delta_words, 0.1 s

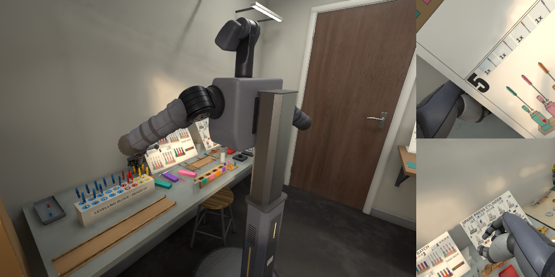R 240 240 1432, -89 42 -17, -18 0 98, 5, tips 15 32 125, 15 61 125, 7 43 74, -10 40 66, -21 39 59. L -447 588 1089, -7 99 -7, 69 0 -72, 0, tips 15 -37 124, 16 -57 126, 6 -44 72, -10 -41 64, -21 -40 57. Base. Camera 603, 0 32 95, 100 -1 0

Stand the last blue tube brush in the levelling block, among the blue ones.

R right 0 open 1t500500500i500500500m500500500r500500500l500500500 L up 11 tipaway 0t500498499i500503499m500500501r500500500l500500500
